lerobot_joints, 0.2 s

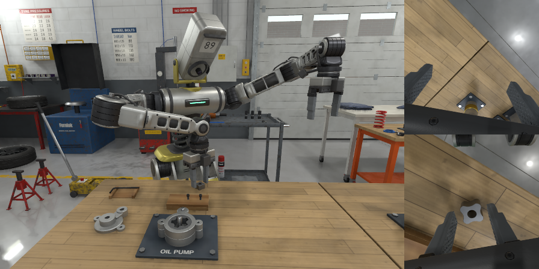R joints 95 34 -108 127 -96 75 -100, 315 -93 26, 0 0 -100, -21 98 0, 45. L joints 124 39 -110 70 -66 101 -151, 511 274 275, 0 0 -100, 0 100 0, 110. Torso joints 338. Base. Camera 986 -417 404, -86 43 -26, 45 89 -1
{"right_j1.pos": 95.3, "right_j2.pos": 33.9, "right_j3.pos": -108.0, "right_j4.pos": 126.5, "right_j5.pos": -95.6, "right_j6.pos": 75.1, "right_j7.pos": -99.6, "right_grip.pos": 41, "left_j1.pos": 123.9, "left_j2.pos": 38.9, "left_j3.pos": -110.1, "left_j4.pos": 70.3, "left_j5.pos": -66.3, "left_j6.pos": 100.8, "left_j7.pos": -150.9, "left_grip.pos": 100, "t1.pos": 338.2, "forward.pos": 0.0, "left.pos": 0.0, "turn_left.pos": 0.0}

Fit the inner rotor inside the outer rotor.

{"right_j1.pos": 95.1, "right_j2.pos": 33.9, "right_j3.pos": -108.1, "right_j4.pos": 126.4, "right_j5.pos": -95.9, "right_j6.pos": 75.0, "right_j7.pos": -99.5, "right_grip.pos": 41, "left_j1.pos": 123.9, "left_j2.pos": 38.9, "left_j3.pos": -110.1, "left_j4.pos": 70.3, "left_j5.pos": -66.3, "left_j6.pos": 100.8, "left_j7.pos": -150.9, "left_grip.pos": 100, "t1.pos": 338.2, "forward.pos": 0.0, "left.pos": 0.0, "turn_left.pos": 0.0}
